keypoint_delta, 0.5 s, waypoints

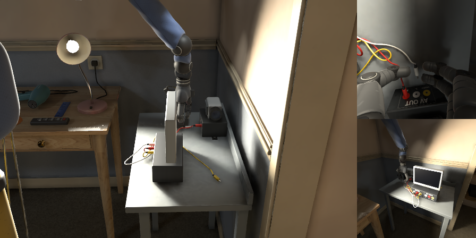R 22 743 1428, 0 100 3, 20 -3 98, 24, tips 0 -24 158, 15 22 160, -15 22 160. Base. Camera 787, 0 46 89, 100 0 0

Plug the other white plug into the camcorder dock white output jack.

R508537500502500496499499506t500500500i500501500m500501500 B500500500
